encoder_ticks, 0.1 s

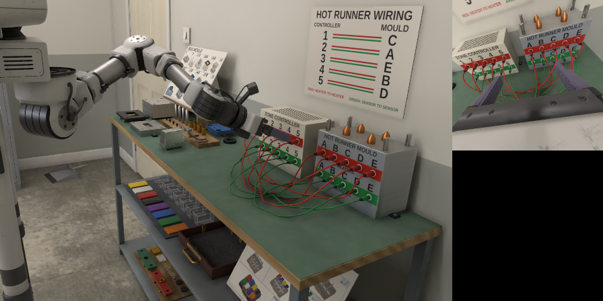R joints -39 111 95 128 143 81 -103, 782 -158 211, 91 2 -41, 1 -100 -1, 110. Torso joints 632. Base. Camera 147 -995 505, 48 82 -32, 87 -49 3
1607,3308,3127,3509,3676,2973,872,110,632,0,0,2048

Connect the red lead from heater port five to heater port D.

1597,3309,3126,3520,3683,2974,870,110,632,0,0,2048
